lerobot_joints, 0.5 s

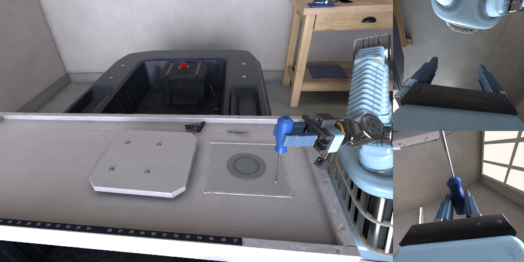R joints 31 -2 6 108 41 -61 -54, 449 -642 941, 36 -92 19, 93 36 1, 29. L joints -69 22 -19 59 -6 115 49, 311 -32 962, 0 0 -100, 0 100 0, 94. Torso joints 241. Camera 925 -758 1298, -80 -14 -59, -13 99 -7
{"right_j1.pos": 30.9, "right_j2.pos": -1.6, "right_j3.pos": 5.7, "right_j4.pos": 108.4, "right_j5.pos": 40.8, "right_j6.pos": -60.6, "right_j7.pos": -53.5, "right_grip.pos": 30, "left_j1.pos": -68.9, "left_j2.pos": 22.1, "left_j3.pos": -18.5, "left_j4.pos": 59.1, "left_j5.pos": -6.2, "left_j6.pos": 115.5, "left_j7.pos": 48.8, "left_grip.pos": 100, "t1.pos": 240.7}

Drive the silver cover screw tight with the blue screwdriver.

{"right_j1.pos": 33.4, "right_j2.pos": -8.3, "right_j3.pos": -3.6, "right_j4.pos": 112.6, "right_j5.pos": 8.0, "right_j6.pos": -39.6, "right_j7.pos": -24.0, "right_grip.pos": 0, "left_j1.pos": -68.9, "left_j2.pos": 22.1, "left_j3.pos": -18.5, "left_j4.pos": 59.1, "left_j5.pos": -6.3, "left_j6.pos": 115.5, "left_j7.pos": 48.7, "left_grip.pos": 100, "t1.pos": 240.5}
